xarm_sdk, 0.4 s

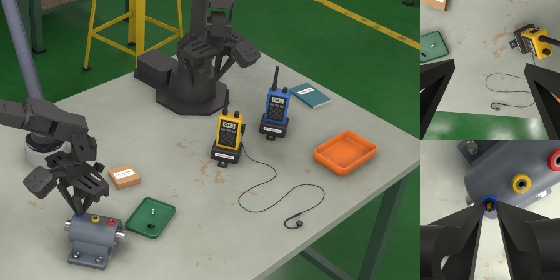R 276 -138 93, 0 -3 -100, 100 -3 0, 12. L 302 215 265, -7 -1 -100, 6 100 -1, 66. Camera 1100 -830 1078, -48 65 -59, 76 64 9
right.set_servo_cartesian([275.6, -138.4, 93.5, 179.8, 1.5, 88.0])
right.set_gripper_position(155)
left.set_servo_cartesian([302.5, 214.8, 265.1, -179.5, -3.9, 176.4])
left.set_gripper_position(850)

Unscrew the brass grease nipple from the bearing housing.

right.set_servo_cartesian([274.7, -138.5, 91.3, 179.8, 1.4, 88.1])
right.set_gripper_position(74)
left.set_servo_cartesian([302.5, 214.8, 265.1, -179.5, -3.9, 176.3])
